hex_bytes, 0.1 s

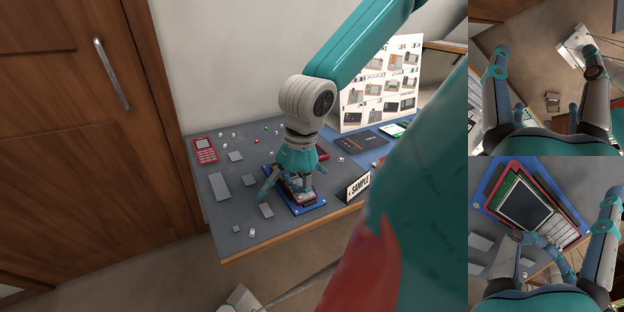R 141 335 251, 10 99 -11, 36 -14 -92, 2, tips 0 -8 111, 95 0 110, 0 8 111, -92 0 113. L -407 -35 42, 0 100 0, 71 0 71, 126, tips 0 73 123, 73 0 123, 0 -73 123, -73 0 123. Base. Head -45 43. Camera 1164, 0 68 73, 100 0 0

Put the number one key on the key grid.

7ED7ED803800800800FF0800800800800800800800800800800800800800800800800800800000800800800800800800800800800800800800800800800800800
